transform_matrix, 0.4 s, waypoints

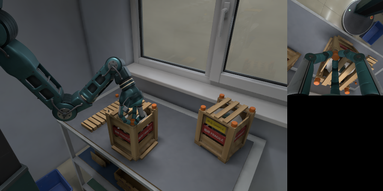R 271 -342 259, -1 1 -100, 27 96 0, 19, tips 0 -16 152, 16 9 152, -16 9 152. Base. Camera -281 -651 775, 77 36 -53, 40 -92 -4
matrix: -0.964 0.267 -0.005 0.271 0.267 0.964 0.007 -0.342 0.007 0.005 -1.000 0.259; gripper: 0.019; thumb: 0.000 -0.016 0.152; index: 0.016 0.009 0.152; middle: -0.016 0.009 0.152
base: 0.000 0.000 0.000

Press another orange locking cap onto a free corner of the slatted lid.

matrix: -0.964 0.267 -0.005 0.271 0.267 0.964 0.006 -0.342 0.006 0.005 -1.000 0.254; gripper: 0.004; thumb: 0.000 -0.009 0.148; index: 0.005 0.003 0.146; middle: -0.004 0.003 0.146
